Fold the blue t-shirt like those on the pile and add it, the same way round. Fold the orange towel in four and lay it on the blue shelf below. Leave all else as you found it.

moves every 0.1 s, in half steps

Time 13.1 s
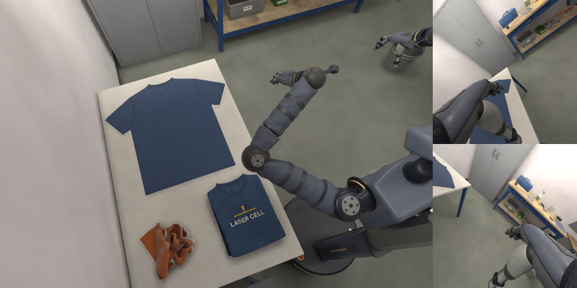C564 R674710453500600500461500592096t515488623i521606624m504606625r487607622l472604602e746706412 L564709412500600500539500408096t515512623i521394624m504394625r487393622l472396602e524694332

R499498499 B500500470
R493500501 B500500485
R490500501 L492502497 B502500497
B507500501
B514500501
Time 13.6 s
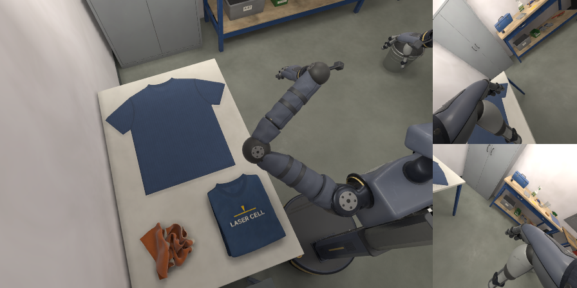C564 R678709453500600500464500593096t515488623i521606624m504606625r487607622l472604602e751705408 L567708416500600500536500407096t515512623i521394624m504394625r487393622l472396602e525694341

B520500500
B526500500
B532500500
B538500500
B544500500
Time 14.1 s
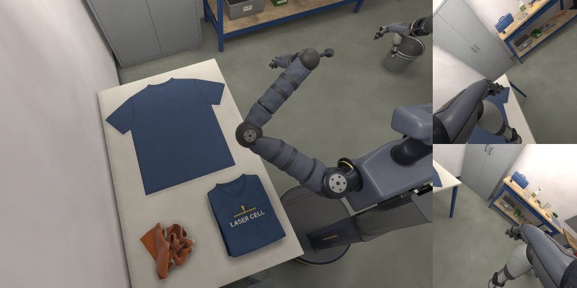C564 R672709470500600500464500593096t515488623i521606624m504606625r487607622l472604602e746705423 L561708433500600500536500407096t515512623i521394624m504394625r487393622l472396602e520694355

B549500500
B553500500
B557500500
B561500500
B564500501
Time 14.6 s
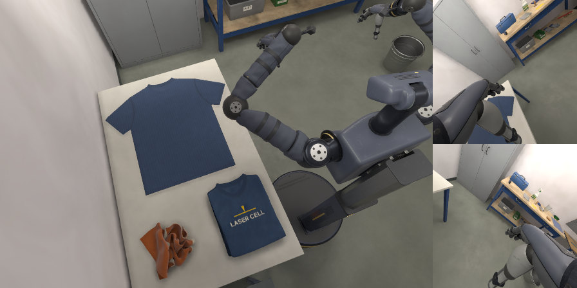C564 R661709499500600500464500593096t515488623i521606624m504606625r487607622l472604602e735705451 L550708462500600500536500407096t515512623i521394624m504394625r487393622l472396602e509694383

B567500501
B569500500
B571500500
B572500500
B572500500
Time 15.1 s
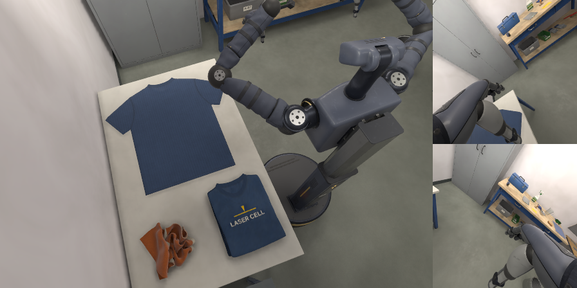C564 R647710536500600500464500593096t515488623i521606624m504606625r487607622l472604602e721705487 L536709498500600500536500407096t515512623i521394624m504394625r487393622l472396602e495694419

B572500500
B571500500
B570500500
B568500500
B566500500
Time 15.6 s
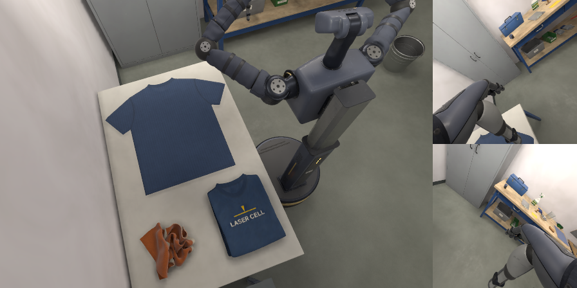C564 R633710572500600500464500593096t515488623i521606624m504606625r487607622l472604602e707705523 L522709535500600500536500407096t515512623i521394624m504394625r487393622l472396602e481694455

B563500500
B559500500
B555500500
R502498496 B551500500
B546500500
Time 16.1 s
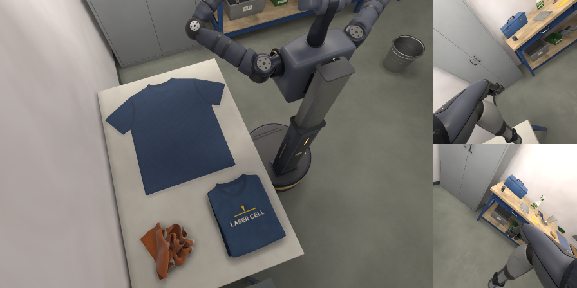C564 R622710601500600500464500593096t515488623i521606624m504606625r487607622l472604602e695705553 L511709564500600500536500407096t515512623i521394624m504394625r487393622l472396602e470694485

B541500500
B536500500
B530500500
B523500500
B517500500
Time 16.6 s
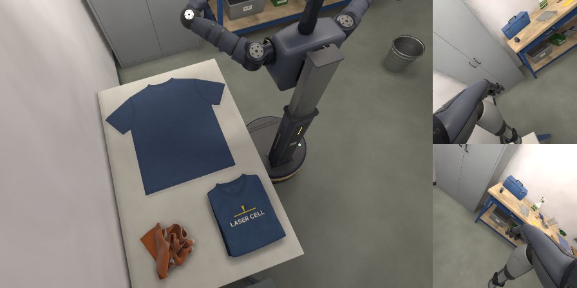C564 R616710617500600500464500593096t515488623i521606624m504606625r487607622l472604602e689705570 L505709580500600500536500407096t515512623i521394624m504394625r487393622l472396602e463694502

B511500500
hold
B501500503
B500500509
B500500516
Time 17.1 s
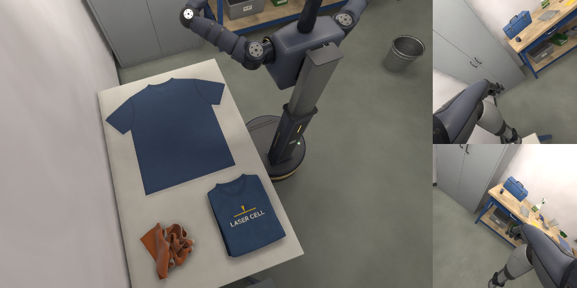C564 R613709618500600500463500593096t515488623i521606624m504606625r487607622l472604602e687705574 L503708579500600500537500407096t515512623i521394624m504394625r487393622l472396602e462694504

B499500523
R496500501 B500500530
B500500537
L497498497 B500500542
R499500499 B500500547
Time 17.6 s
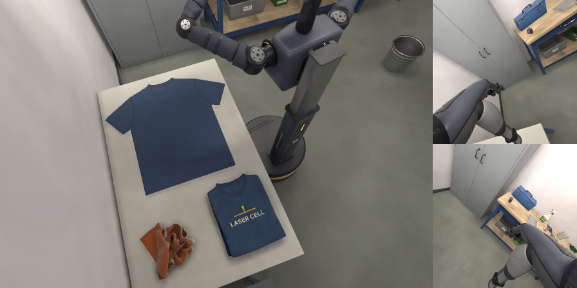C564 R593709620500600500451500587096t515488623i521606624m504606625r487607622l472604602e674705585 L489708567500600500549500413096t515512623i521394624m504394625r487393622l472396602e459694488

B500500553
R497500500 B500500558
B500500563
B500500567
L500500497 B500500571
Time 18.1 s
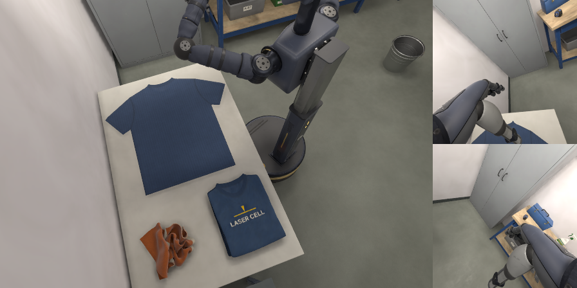C564 R558710617500600500431500573096t515488623i521606624m504606625r487607622l472604602e646705601 L469708540500600500569500427096t515512623i521394624m504394625r487393622l472396602e459694457

R500498497 L500500497 B500500575
B500500578
B500500580
B500500581
B500500582
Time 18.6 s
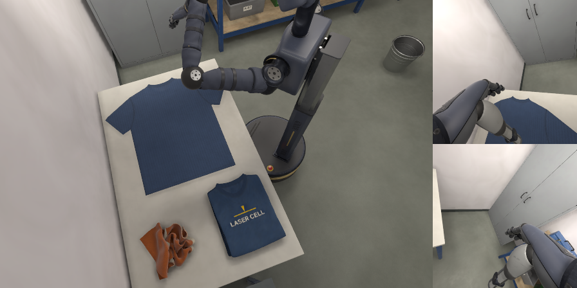C564 R516709600500600500413500549096t515488623i521606624m504606625r487607622l472604602e605705611 L455709500500600500587500451096t515512623i521394624m504394625r487393622l472396602e469695419

B500500583
B500500584
B500500584
B500500582
B500500581
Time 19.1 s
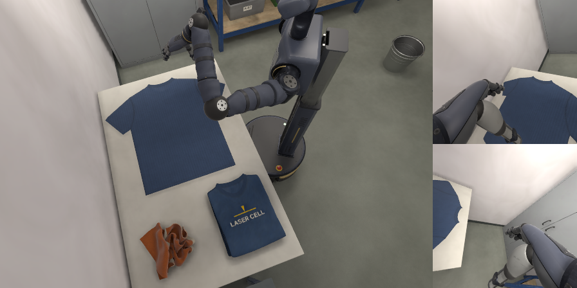C564 R480709570500600500402500519096t515488623i521606624m504606625r487607622l472604602e561705608 L453709456500600500598500481096t515512623i521394624m504394625r487393622l472396602e492695383

B500500579
B500500576
B500500572
B500500568
B500500564
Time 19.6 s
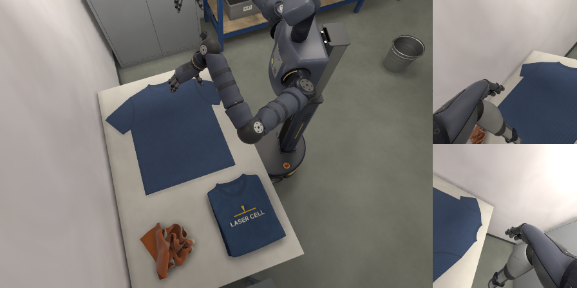C564 R457709535500600500400500491096t515488623i521606624m504606625r487607622l472604602e524705594 L463709418500600500600500509096t515512623i521394624m504394625r487393622l472396602e521695359

B500500560
B500500555
B500500550
B500500544
L500500503 B500500538
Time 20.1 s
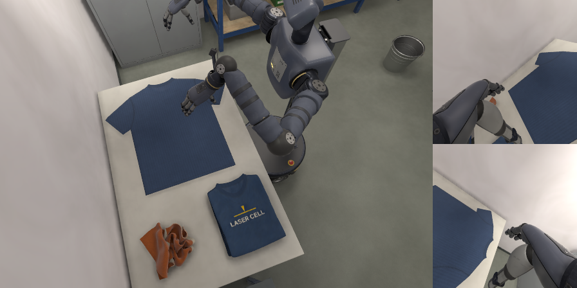C564 R448709508500600500404500472096t515488623i521606624m504606625r487607622l472604602e500705578 L476709394500600500596500528096t515512623i521394624m504394625r487393622l472396602e546695347

R500500503 B500500531
B500500525
B500500518
R501500504 L499500501 B500500511
B500500505
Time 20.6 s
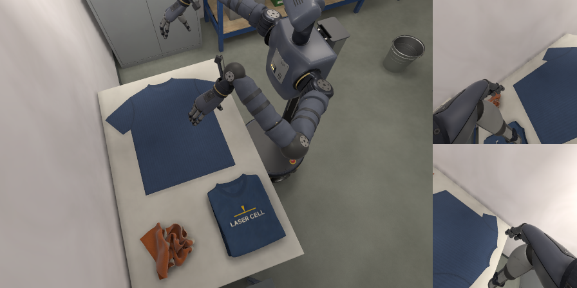C564 R445709498500600500406500465096t515488623i521606624m504606625r487607622l472604602e491705570 L482709386500600500594500535096t515512623i521394624m504394625r487393622l472396602e557695344

hold
L500498503
hold
hold
hold
R501518499i500499500m500499500r500499500 L503514500
